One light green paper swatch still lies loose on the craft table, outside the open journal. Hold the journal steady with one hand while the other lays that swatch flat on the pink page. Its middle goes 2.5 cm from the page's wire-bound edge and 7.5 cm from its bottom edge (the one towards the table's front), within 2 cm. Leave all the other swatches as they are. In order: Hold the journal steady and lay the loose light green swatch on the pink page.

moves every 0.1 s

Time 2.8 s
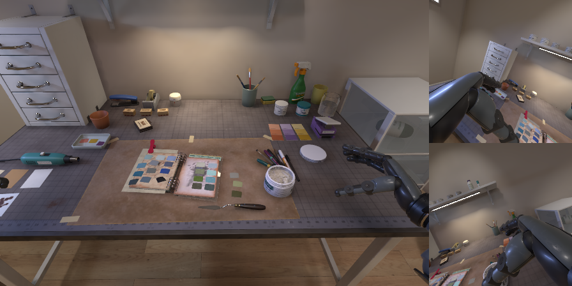C538 R576591341426540554545469584096t517487622i529606624m506607625r482607621e617584206 L399568321554551567574510433096t517513622i529394624m506393625r482393621e393603202

hold
Rm500498500
Rm500481499r501490501
Rm500456486r504458495
Ri500499500m500444464r505437468
Rm500457457r504447448
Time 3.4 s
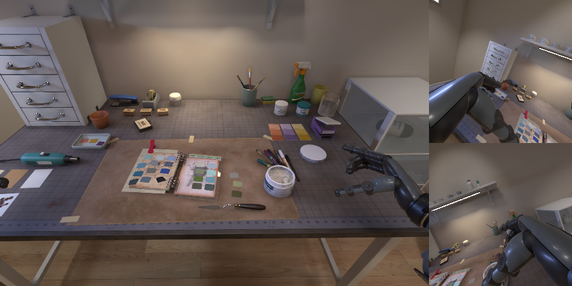C538 R575591341426540554545469584081t517487622i529606624m506564611r486565615e617584206 L399568321554551567574510433096t517513622i529394624m506393625r482393621e393603202

Rm500480468r501475453
Rr500495475
Rm500498493r500500492
Rm500500495r500500497
Lt507496501i500497499m500499500
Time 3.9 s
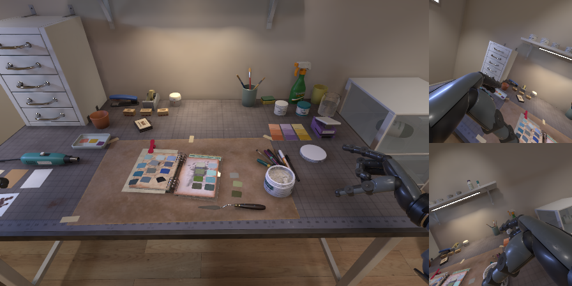C538 R576591341426540554545469584071t517487622i529605624m506544576r487540567e617584206 L399568321554551567574510433096t517513622i529394623m506393625r482393621e393603202

Lt537474501i501488494m500491498r500496499
Lt558444488i503473483m500475493r499487495
Lt552418468i504468476m500467487r497473485
Lt513411453i503475481m500469484r497470480
Lt485433461i502488488m500478484
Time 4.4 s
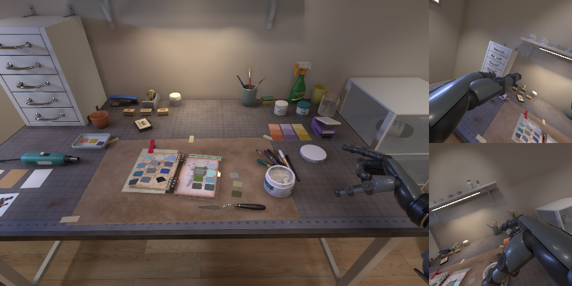C538 R576591341426540554545469584071t517487622i529605624m506544575r487540567e617584206 L399568321554551567574510433044t580420586i533362603m506356610r479364605e393603202

Li501495494r499489490
Li500497496m500494493r499495495
Ri500499501 Lt492496499i500496496
R497502502499500499500t500506502i499489502 L503503502500501502500t498499500
R492504505497499497500t500511502i498483500 L508508505499503504500t499499500
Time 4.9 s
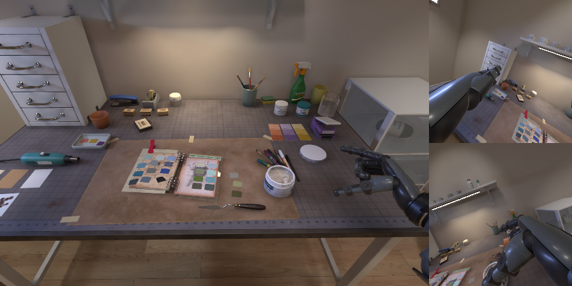C538 R575592341426541554544469584065t517490623i528599625m506544575r487540567e617585207 L400569321554552566573511432029t559397574i533357597m506347601r478356597e394603202

R486507509496498496500t500512502i499486499 L514514508498505507500t499500500
R481510513494498495500t500511500i499490493 L518519510497506510500
R478512515493498493500t500510494i499490486 L521522512497507511500
R476512515493498492500t500509491i499489486 L523524513497509512500
R476514516492498492500t500511485i499490491 L524526513497509513500
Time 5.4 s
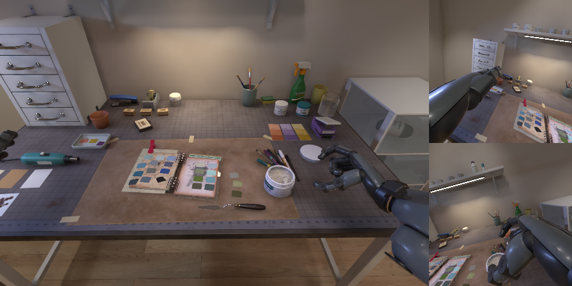C538 R563598348430555545538475589036t517508618i527577610m506544575r487540567e621584219 L411581327551565556560520422028t558397574i533357597m506347601r478356597e391601204

R476514516492498492500t500511488i499492497 L524527513496509513500
R476515516492498492500t500511492i500497499 L523526513496509513500
R476515516492497492500t500502500i500497499 L522527512497508513500
R476515516492497493500t500507498i499490497m500500498r500500498 L522528512497508513500
R476515515492498493500t500504499i500498500m500499500r500500499 L522528511497509513500e491495518
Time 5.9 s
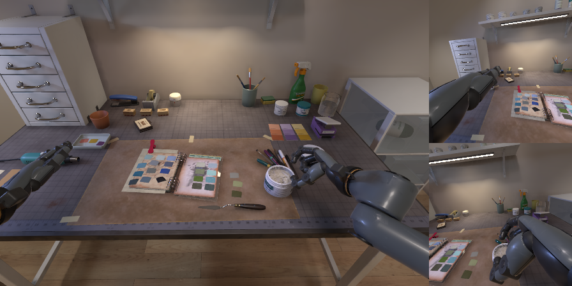C538 R551607357437570533531484594019t517520608i526567608m506544574r487540566e622582239 L423596333541580544540527413028t558397574i533357597m506347601r478356597e385596210

R476516515492498492500t501507497i500495499m500500499r500500499 L521528511497509513500e492496520
R476517515492498492500t500501500i500504502m500500501r500500501 L521529511497509513500e492496521
R477517515493497492500i500503501 L521530511496508513500e492495523
R477518515493497492500 L520531510496508513500e494497524
R478519515492498492500 L519531510497509513500e496499524
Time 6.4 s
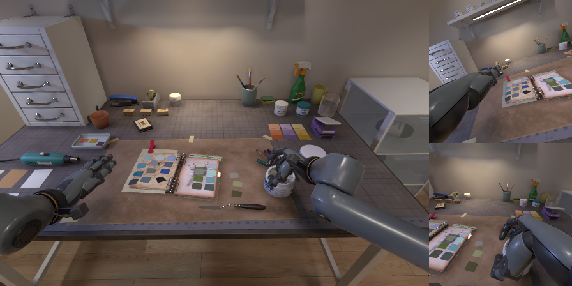C538 R538617364447583519525494597018t517523608i526570609m506544575r487540566e617585259 L433613338526591533518529406028t558397574i533357597m506347601r478356597e381594222

R478520514492498492500 L518531510497509513500e498501524
R478521514493498493500 L517531509497509513500e500503524
R479522514493497493500 L517532508497509513500e502504523
R481521512493497493500 L515531507497508512500e504506521
R484518510494498493500 L513528506497507510500
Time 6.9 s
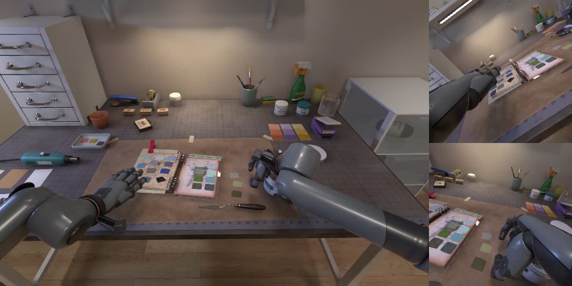C538 R528629371458591504520505598018t517522608i526570609m506544575r487540566e606589275 L442630342509597524496525403028t558397574i533357597m506347601r478356597e381596235

R488516507495499495500 L510523504498506508500
R492511506496499496500 L507516503499504506500
R495507503 L505509502499502504500
hold
hold
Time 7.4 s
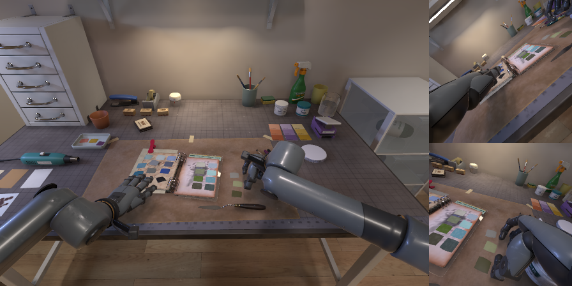C538 R525633373462593499519508598018t517522608i526570609m506544575r487540566e600590281 L444637343502598522489522403028t558397574i533357597m506347601r478356597e383598240

hold
R499501501t500501500i500499500 L500501500
R494506506500503499500t500502499i500498499 L503508504
R488512511500506499500t501504499i500496499m500500498r500500498 L507515509
R487518512501507499500t500501500i500499500m500499500r500500501 L507520509
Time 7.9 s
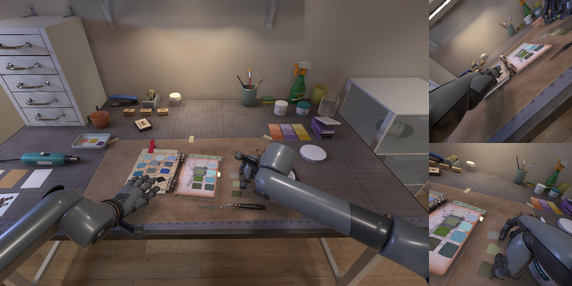C538 R522637376463593502524508597014t518525607i526568608m506544574r487540566e596592283 L446641346502598522490522403028t558397574i533357597m506347601r478356597e385600242

R490521509501506499500m500500501r500500501 L505522506
R495517503501504500500m500500501r500500501 L502517502e507509498
R499511500 L501511500
R501508500 L500510499
R500506500 L500510499
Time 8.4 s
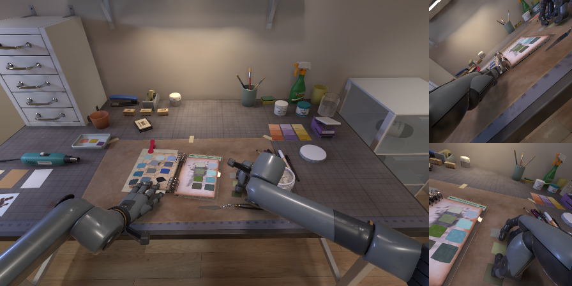C538 R520644378464593504529507595015t517524608i526568609m506544575r487540567e591596284 L447648347502598522489522403028t558397574i533357597m506347601r478356597e388604242

R500504500 L500507500
Lm500501502
R500501500t500499500 Li500499499m500501502
Li500499498
Rt500502500i500498500 Li500501500
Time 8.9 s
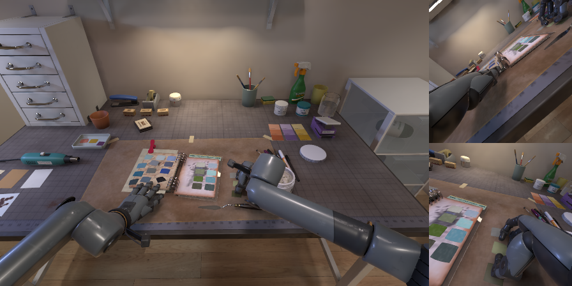C538 R520645378463593504529507595016t517524607i526568609m506544575r487540567e591597284 L447650347502597523490523403030t558397574i533356596m506346600r478356597e388604242

Rt500505500i500495500 Lm500502503
Li500504504
Ri500495500 Li500499499
Rt500500501i500498500 Li500499498m500501501
Rt500499499i500498499m500500499 Li500498497m500501501
Rt500501499i500497498m500500497r500500497 Li500499498m500502502
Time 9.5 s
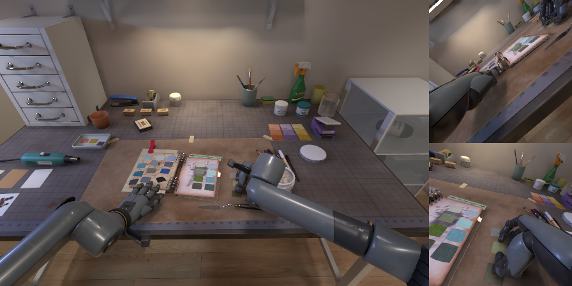C538 R520645378464593504529507595010t518527607i525564609m506544574r487540567e591597284 L447649347502597523490523403029t558397574i533358597m506346600r478356597e388604242

Li500499497m500501501
Rt500504499i500496499m500500497r500500497 Li500499497
Rt500503499m500500497r500500497 Li500499496m500502502
Rm500500497r500500497
Rm500500497r500500497 Lm500503503
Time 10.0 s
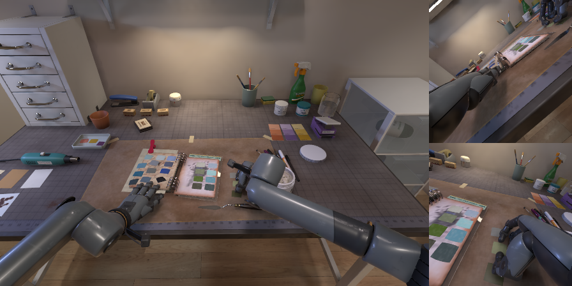C538 R520644378463593504529507595010t517527607i525564609m506544569r487540561e591597284 L447650347502597523490523403029t558397574i533357595m506346600r478356597e388604242

R500497500m500500497r500500497 Li500499500m500504504
R500493500e503494503 Li500501503
R500489501m500500497r500501498 Li500502504
R499488501t501501500i500497499m500500499r500501500 Li500501502
R493487501m500500501r500501501 Lm500504505
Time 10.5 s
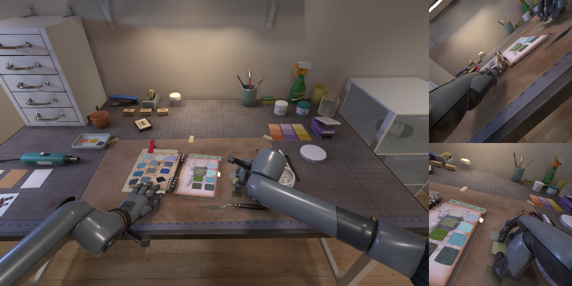C538 R519640378463593504529507595010t517527608i525563609m506544566r487541559e592595285 L447649347502597523490523403029t558397574i533357596m506346600r478356597e388604242

R484486502500499500500
R471487504500499501500m500500502r500500502 Lm500505505
R461488506500499501500
R456493507500499501500
R454496507500498502500e467498518 Lm500505506
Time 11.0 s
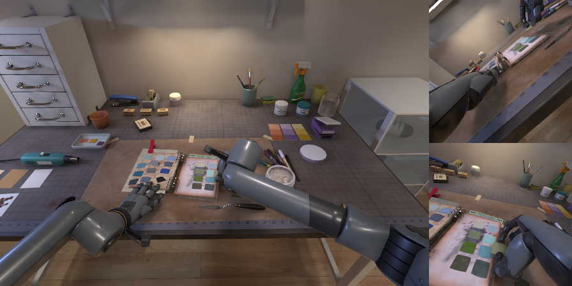C538 R501635381462592503527508596010t518527608i525563609m506544568r487541561e581594292 L447649347502597523490523403029t558397574i533357597m506347600r478356597e388604241

R454500507e466498516 Li500503503m500504505
R455502506500499502500e464499513
R459506506e466500509 Li500502501m500505506
R464508505501499501500t500504499i500496499e469500506 Li500499498
R473510504t500504498m500500499r500500499e476501503
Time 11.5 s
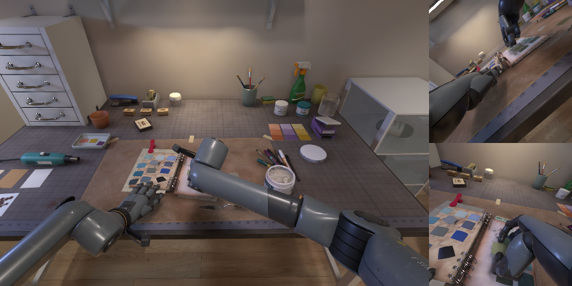C538 R481636384459591502525509596010t518527608i525563609m506544568r487541561e563594298 L447649347502597523489524403028t558397574i533358597m506347601r478356597e388604242

R482509502501499501500t500505498i500496498r500500498e483501501
R491506502i500495498m500500498e492501500
R498502501t501503499i500496498 Lm500505505
Rm500500501 Li500500501
Rr500500501
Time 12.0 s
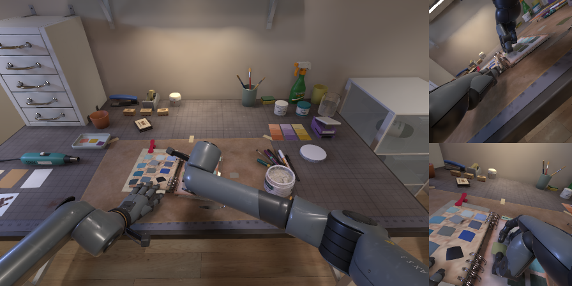C538 R476639384459591503524508597010t517527608i525563609m506544567r487541559e559594299 L447649347502597523489524403029t558397574i533357596m506347601r478356597e388604241

hold
R501503498499500500500r500500502
R502506496499499501500 Li500500499
R502507497
R501506499 Li500500499
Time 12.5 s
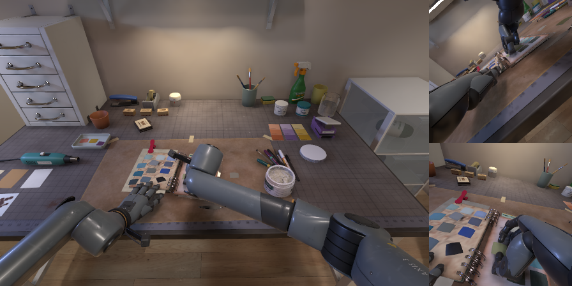C538 R476641383458591502523509597010t517527608i525563609m506544568r487541561e560595298 L447649347502597523490524403029t558397574i533357596m506347601r478356597e388604242

R500504500
hold
R500501500 Li500500501
hold
Lm500505506
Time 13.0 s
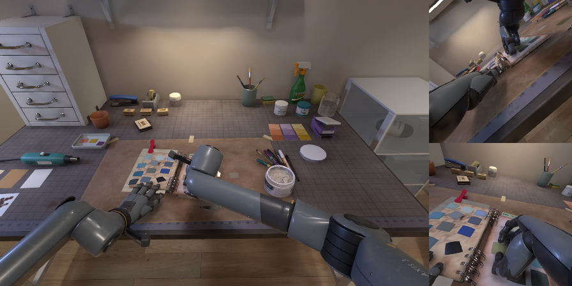C538 R476642383458591501523509597010t518527608i525563609m506544568r487541561e560595298 L447649347502597523490523403029t558397574i533357596m506347601r478356597e388604242

hold
Rt500501499i500498499
Rt500500501i500499500
Rt500499500i500501500 Lm500505505
Rt500498500i500502500 Lm500504505
Rt500497500i500503500
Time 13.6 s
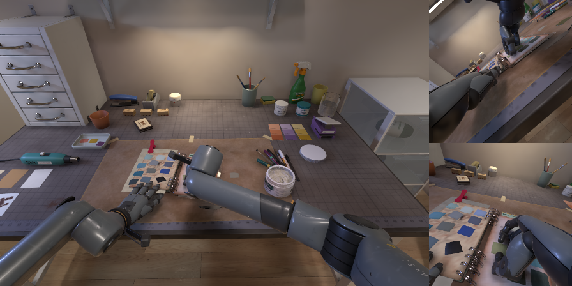C538 R476642383458591501523509597010t518527608i525563610m506544568r487541561e559595298 L447649347502597524490524403029t558397574i533357597m506347601r478356597e388604242

Rt500496500i500504500
Rt500496500i500505500
Lm500504504
Rt500500501i500504500 Lm500505505
Rt500501500 Lm500504504
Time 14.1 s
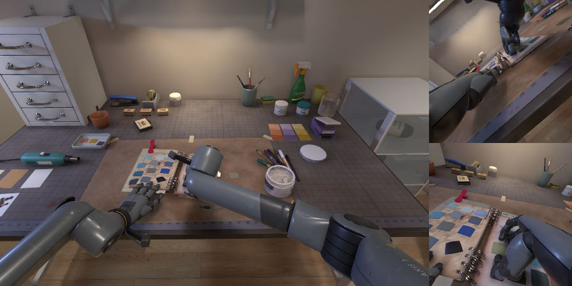C538 R476642383458591501523509597017t518522608i526568609m506544568r487541561e560595298 L447649347502597524490524403029t558397574i533357597m506347602r478356597e388604241

R500498500i500502501 Lm500504503
R500493500 Lm500505504
R501486499m500500502r500500501
R504479497i500499500m500500504r500499503 Li500499499m500506506
R511475491i500498499m500500505r500499504 L499497499
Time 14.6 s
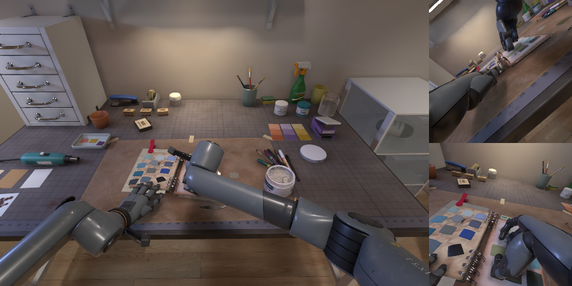C538 R477636382458591502523509597017t518523608i526570610m506544570r487541562e562594298 L447649347502597523489523403029t558397574i533357596m506347601r478356597e388604241

R519473484m500500504r500499504 L499488498
R525473479m500500503e532496495 L498477494i500501501m500506505
R527475477499500500500 L496467489m500501501
R529477475r500500501 L491464481500500500500m500497498e485482487
R530480474 L487468475m500496497e484479479
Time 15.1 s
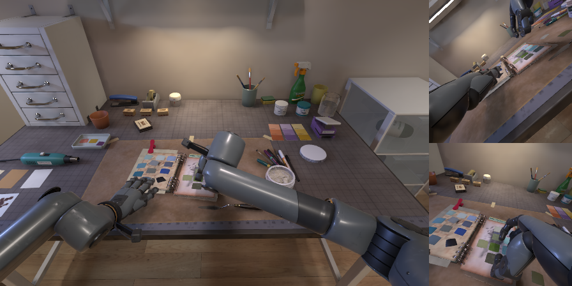C538 R490623371458591502523509597016t518523608i526569609m506544574r487540566e578593294 L444637342502597523490523403026t558397574i533357597m506352605r478356597e383598239

R527483476 L487475473m500497497e485477476
R521488481 L488483475m500497497e487478477
R513493488 L492491482e492485483
L496497492
hold
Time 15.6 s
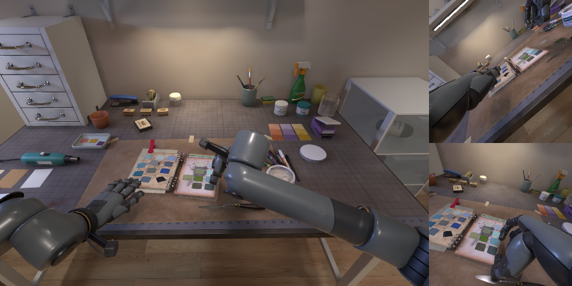C538 R499617363458591502523509597016t518523608i526569609m506544575r487540567e588593289 L440628332502597523490523403028t558397574i533357597m506347601r478356597e377589229

R500501501
hold
hold
hold
hold
hold
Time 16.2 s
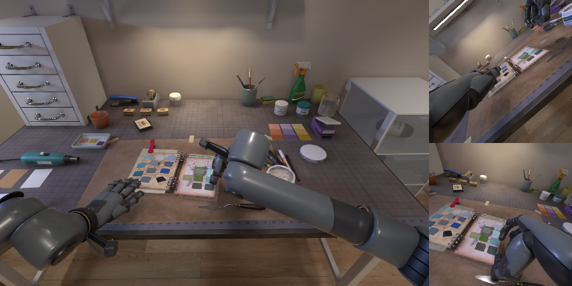C538 R499617363458591501523510597016t518523608i526569609m506544575r487540567e588593289 L439629332502597522490522403028t558397574i533357597m506347601r478356597e377589229

hold
L500499500
hold
hold
hold
hold
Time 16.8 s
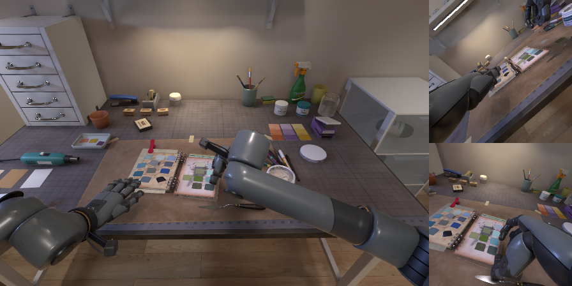C538 R499617363458591501523510597016t518523608i526569609m506544575r487540567e588593289 L439628332502597522490522403028t558397574i533357597m506347601r478356597e377589229

hold
hold
hold
hold
hold
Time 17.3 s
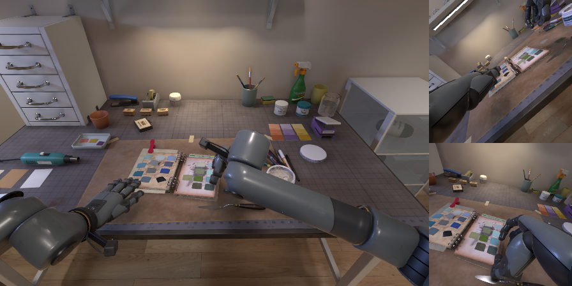C538 R499617363458591501523510597016t518523608i526569609m506544575r487540567e588593289 L439628332502597522490522403028t558397574i533357597m506347601r478356597e377589229

done
